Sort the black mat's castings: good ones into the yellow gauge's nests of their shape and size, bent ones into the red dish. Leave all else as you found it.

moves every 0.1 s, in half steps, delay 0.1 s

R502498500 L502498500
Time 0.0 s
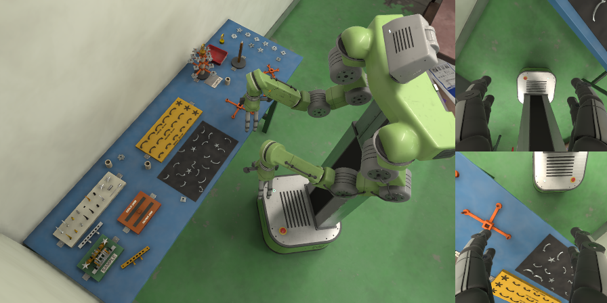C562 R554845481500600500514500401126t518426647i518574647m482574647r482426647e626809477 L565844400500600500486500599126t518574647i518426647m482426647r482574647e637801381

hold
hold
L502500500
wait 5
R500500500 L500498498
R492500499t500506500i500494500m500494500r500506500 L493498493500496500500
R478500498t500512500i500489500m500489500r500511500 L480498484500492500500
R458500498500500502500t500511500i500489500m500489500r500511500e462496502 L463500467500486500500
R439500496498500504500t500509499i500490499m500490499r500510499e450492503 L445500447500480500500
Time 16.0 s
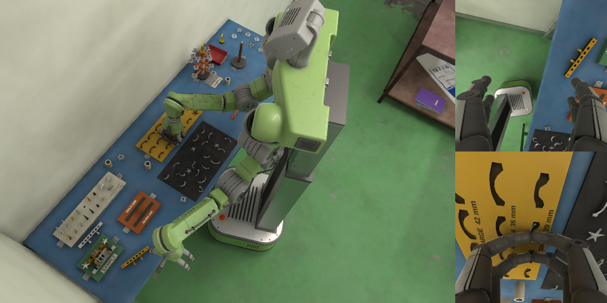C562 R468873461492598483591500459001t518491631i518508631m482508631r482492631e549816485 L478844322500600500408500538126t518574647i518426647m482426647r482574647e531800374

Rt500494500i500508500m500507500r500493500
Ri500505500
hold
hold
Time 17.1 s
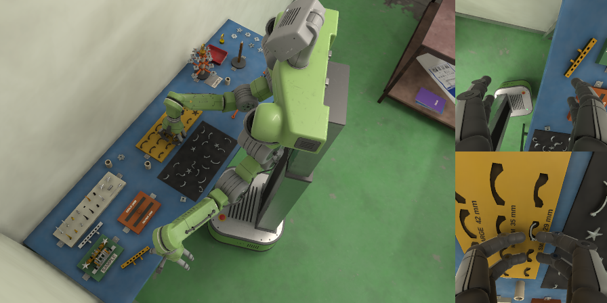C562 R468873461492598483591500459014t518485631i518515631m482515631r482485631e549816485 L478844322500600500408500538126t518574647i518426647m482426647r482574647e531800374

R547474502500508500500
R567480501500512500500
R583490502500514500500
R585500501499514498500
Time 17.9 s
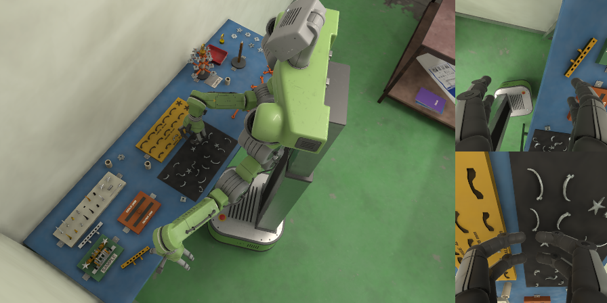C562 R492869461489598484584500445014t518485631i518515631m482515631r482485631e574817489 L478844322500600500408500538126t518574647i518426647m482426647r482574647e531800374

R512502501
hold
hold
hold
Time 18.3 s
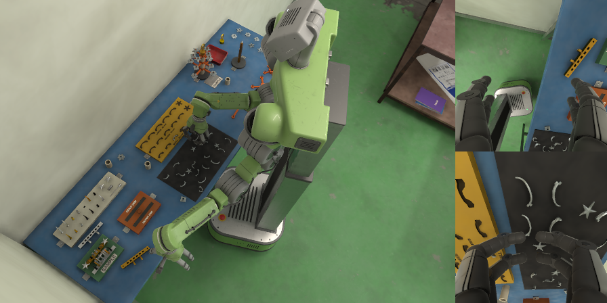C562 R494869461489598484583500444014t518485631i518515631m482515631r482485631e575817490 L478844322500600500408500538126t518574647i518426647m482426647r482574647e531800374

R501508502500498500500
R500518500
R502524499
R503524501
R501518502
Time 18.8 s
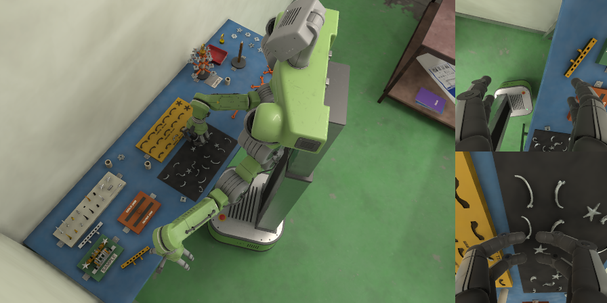C562 R494873461490598484584500445014t518485631i518515631m482515631r482485631e575818490 L478844322500600500408500538126t518574647i518426647m482426647r482574647e531800374

R501512502t500504500i500497500m500497500r500503500
Rt500506500i500494500m500495500r500505500
Rm500495500r500505500
Rt500504500i500494500m500495500r500505500
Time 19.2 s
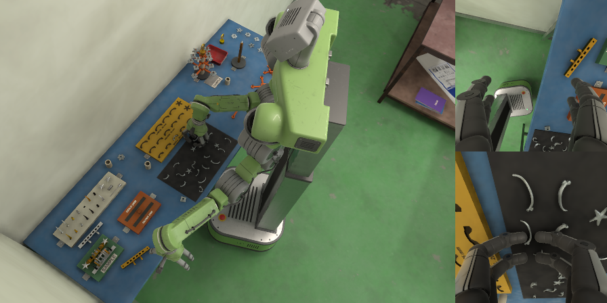C562 R494875461489598484584500445006t518489631i518511631m482512631r482488631e575819490 L478844322500600500408500538126t518574647i518426647m482426647r482574647e531800374

Rt500503500i500494500m500495500r500505500
Rt500503500m500495500r500505500
Rt500504500i500497499m500496500r500504500
Rt500502498i500496497m500497498r500503498
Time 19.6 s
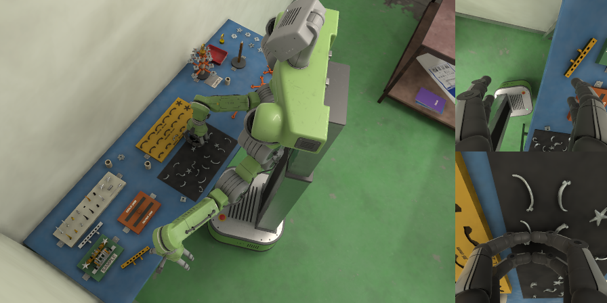C562 R494875461489598484584500445000t518493631i518506632m482507631r482493631e575819490 L478844322500600500408500538126t518574647i518426647m482426647r482574647e531800374

Rt500502497i500494495m500495496r500505496
R503494501t500504497i500492495m500494496r500506496
R500486500500498500500i500492496m500493496r500507496
R496474500500490500500t500505497i500491496m500493496r500507496
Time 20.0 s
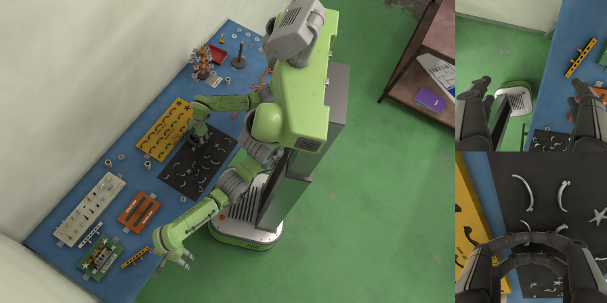C562 R494874461489598484584500445000t518493630i518506631m482506630r482494630e575819490 L478844322500600500408500538126t518574647i518426647m482426647r482574647e531800374

R488466497500478500500t500506497i500490495m500492496r500508496
R477464493500456500500
R464470491500436500500t500507495i500489493m500490494r500510494
R454480491500418500500
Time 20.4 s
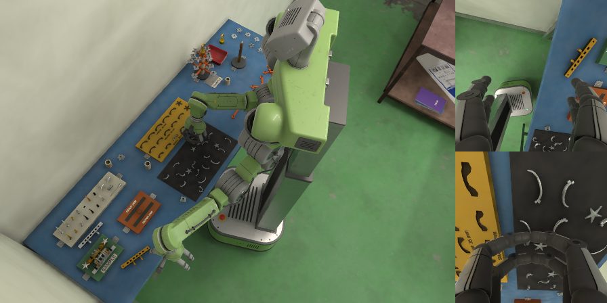C562 R491869460492598483591500460000t519493631i518505632m482506630r482494630e571817489 L478844322500600500408500538126t518574647i518426647m482426647r482574647e531800374

R447490492500406500500t500508494i500487491m500489493r500511493
R446496493500400500500
R445498496498398501500t500509494i500486491m500488493r500512493
R444498498498400501500
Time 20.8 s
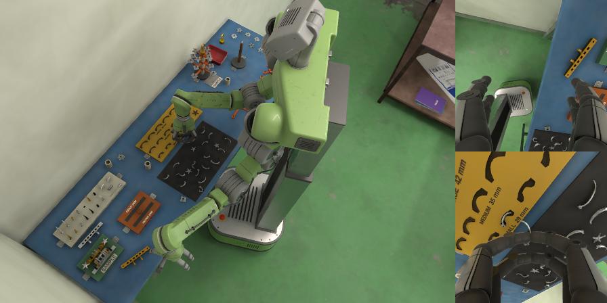C562 R480866458506598482595499530000t519493631i518505632m482506630r482494630e549811484 L477844322500600500408500538126t518574647i518426647m482426647r482574647e531800374

R445498500499400503500
R443498501501400502500
R440498504501400502500
R436498504499400503500
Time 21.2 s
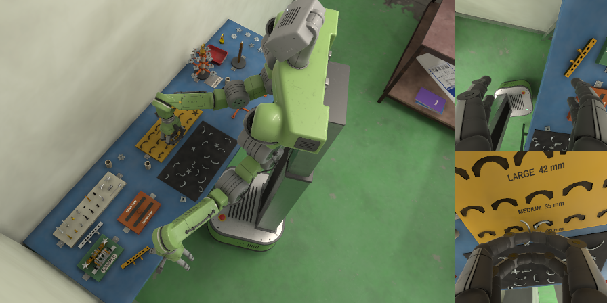C562 R469867458516598489560500580000t519493631i518505632m482506630r482494630e535805481 L478844322500600500408500538126t518574647i518426647m482426647r482574647e531800374

R436500504499400503500
R434500505499400503500
R432502506501400502500
R432506506501406502500
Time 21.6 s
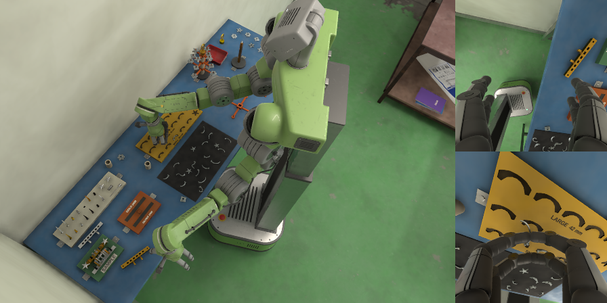C562 R454867459520598503485500599000t519493631i518505632m482506630r482494630e514792475 L477844322500600500408500538126t518574647i518426647m482426647r482574647e531800375

R433508503499412503500e440472478 Le499498498
R444510503499428503500
R459510502499444503500
R471504500499462503500
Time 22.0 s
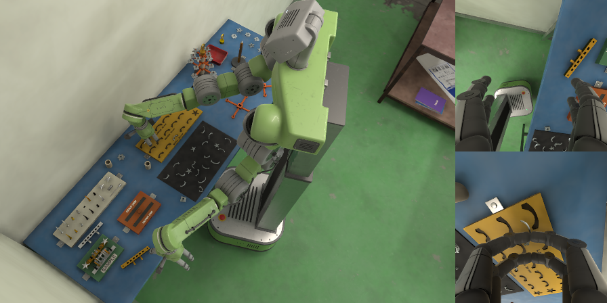C562 R441869460515598513434500575000t519493631i518505632m482506630r482494630e503786471 L477844322500600500408500538126t518574647i518426647m482426647r482574647e531800375

R485506501499478503500
R494502501499490503500
hold
hold
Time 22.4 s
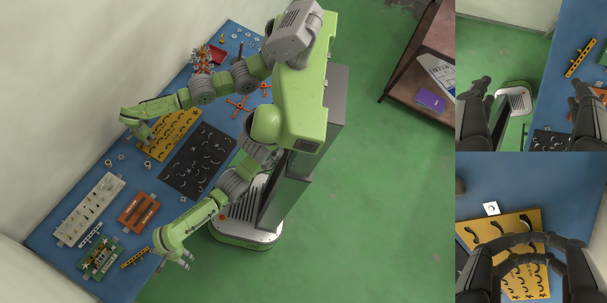C562 R437870460512598515423500564000t519493631i518505632m482506630r482494630e501785470 L478844322500600500408500538126t518574647i518426647m482426647r482574647e531800375

R504498503
hold
hold
R504504503
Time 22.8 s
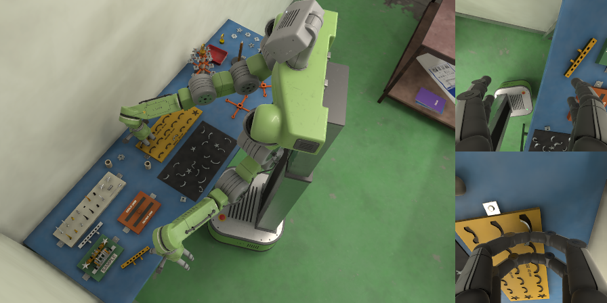C562 R437870460512598514423500564000t519493631i518505632m482506630r482494630e502785470 L478844322500600500408500538126t518574647i518426647m482426647r482574647e531800375

R504508503
R502512504
R502512504500500500500
R503508501
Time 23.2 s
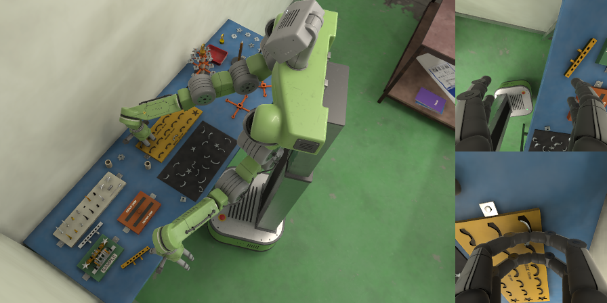C562 R437872461512598515423500564000t519493631i518505632m482506630r482494630e501786470 L478844322500600500408500538126t518574647i518426647m482426647r482574647e531800375

R503504501t500507495i500489493m500490494r500509494
R503500501t500502498i500496498m500497498r500503498
Rt500499500i500501500m500501500r500499500
Rt500498500
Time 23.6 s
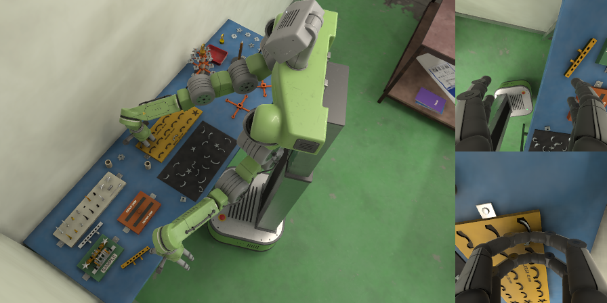C562 R437873460512598515423500564000t519492631i518505632m482506631r482494631e500786470 L478844322500600500408500538126t518574647i518426647m482426647r482574647e531800375

Rt500498500i500503500m500502500r500498500
Rt500496500i500507500m500504500r500496500
Rt500493500i500509500m500507500r500493500
hold
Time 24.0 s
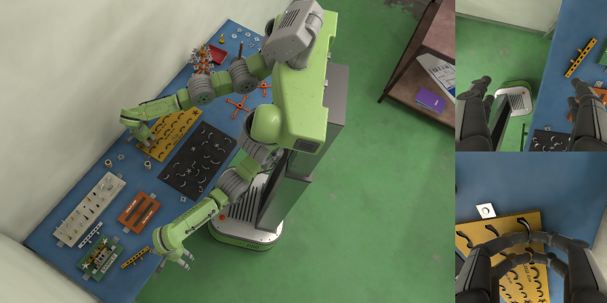C562 R437873461512598515423500564007t519488631i518511631m482511631r482489631e500786470 L478844322500600500408500538126t518574647i518426647m482426647r482574647e531800375

Ri500504500
Rm500502500r500498500
Rt500501500
hold
Ri500500499
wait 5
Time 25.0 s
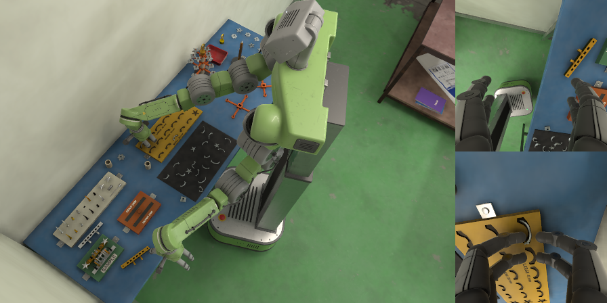C562 R437873461512598515423500564013t518485631i518515630m482515631r482485631e500786470 L478844322500600500408500538126t518574647i518426647m482426647r482574647e531800375

R505498502
hold
hold
hold
R504488500
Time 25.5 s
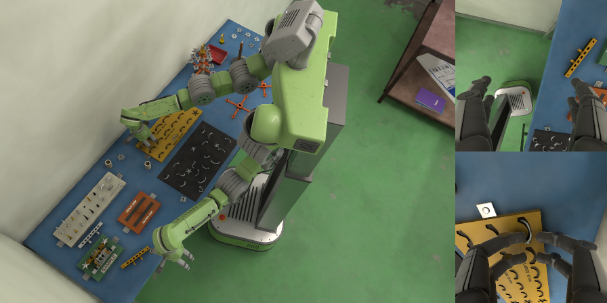C562 R437873461512598515423500564013t518485631i518515630m482515631r482485631e501786470 L478844322500600500408500538126t518574647i518426647m482426647r482574647e531800375

R507478497500502500500
R518464482496506502500e526514499
R532456465495512504500
R546454447495516504500
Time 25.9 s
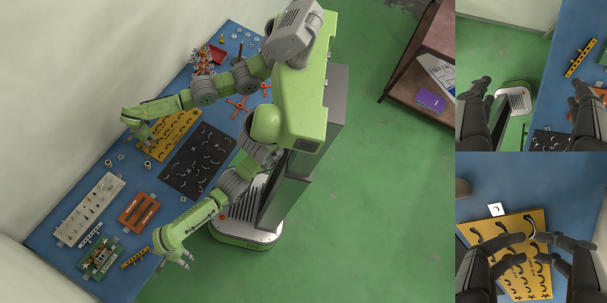C562 R439868458512598513425500566013t518485631i518515630m482515631r482485631e503787470 L477844322500600500408500538126t518574647i518426647m482426647r482574647e531800375

R555458434495516504500
R558460428498512501500
R557464426501508497500
R559470420
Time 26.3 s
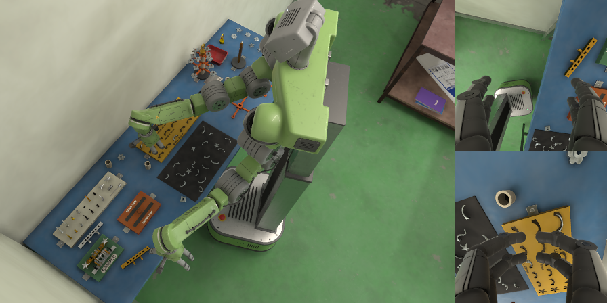C562 R451859442510599510432499574013t518485631i518515630m482515631r482485631e516791466 L478844322500600500408500538126t518574647i518426647m482426647r482574647e531799375

R566480415503502496500
R571492408503502496500
R569504409502502495500
R555528429502500495500
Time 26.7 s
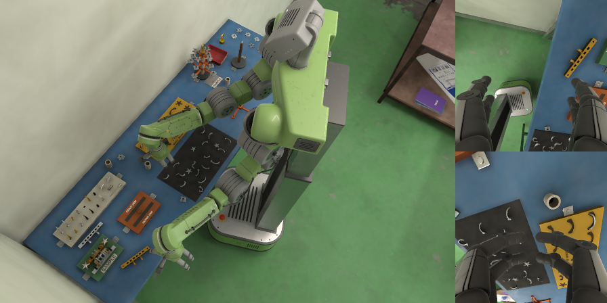C562 R464857424513598512433499575013t518485631i518515630m482515631r482485631e522791458 L478844322500600500408500538126t518574647i518426647m482426647r482574647e531799375

R535548457
R517552481
R506542495
R503528501
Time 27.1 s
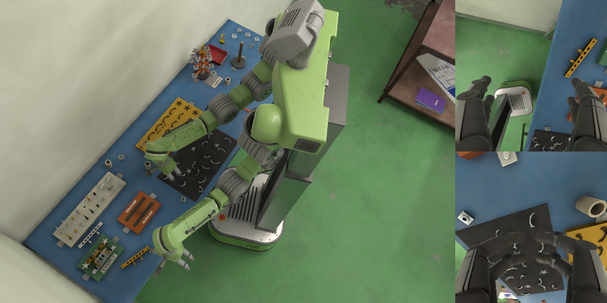C562 R469867418514598513433500574013t518485631i518515630m482515631r482485631e522795454 L477844322500600500408500538126t518574647i518426647m482426647r482574647e531799375

R503516501
R503504501
R503500501
R503498501500500500500
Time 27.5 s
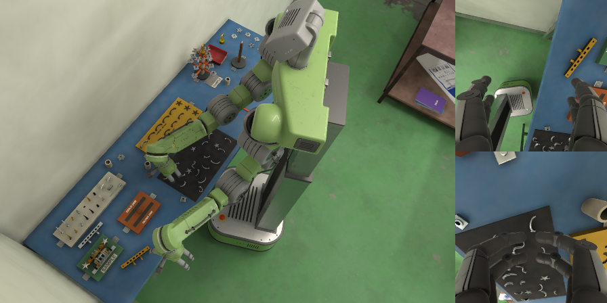C562 R469869418514598513433500574013t518485631i518515630m482515631r482485631e522796454 L478844322500600500408500538126t518574647i518426647m482426647r482574647e531799375

hold
hold
R499508503
R499518503500498500500
